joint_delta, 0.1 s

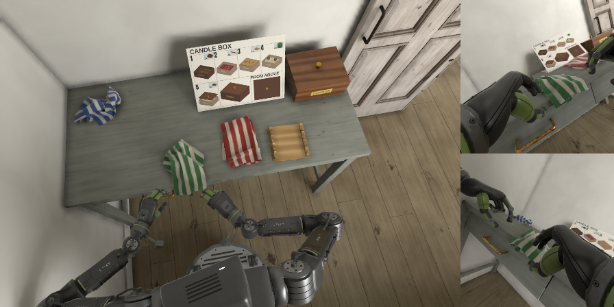R joints 36 43 -84 128 -39 -46 94, 386 12 854, 48 51 -71, 65 33 68, 35, tips 15 22 124, 24 72 125, 6 72 125, -10 40 66, -21 39 60. L joints 12 73 -52 130 -46 -27 118, 416 184 864, 51 -44 -74, -76 17 -63, 34, tips 15 -23 124, 24 -72 125, 6 -72 125, -10 -40 66, -21 -39 59. Torso joints 381. Base. Camera 104 -56 2052, 36 -5 -93, -17 -98 -2

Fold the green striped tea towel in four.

R424479537467375486585499t500502500i500500500m500499500r500500500l501500500 L420447534478332472604499t500500500i500500500m500500500r500500500l501501500 B500500500
